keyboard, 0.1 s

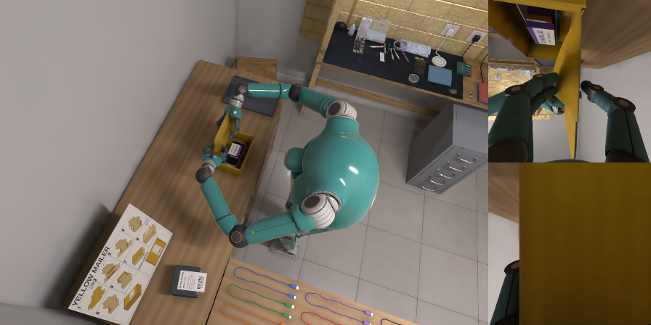R -41 1341 870, -30 46 -83, 95 4 -32, 32, tips 0 -25 146, 12 24 146, -12 24 147. L -77 1346 790, 21 47 86, -97 -1 24, 33, tips 0 26 145, 12 -24 147, -12 -26 147. Base. Camera 1510, 3 88 47, 100 -4 0

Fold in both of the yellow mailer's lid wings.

R> x1 L> x1
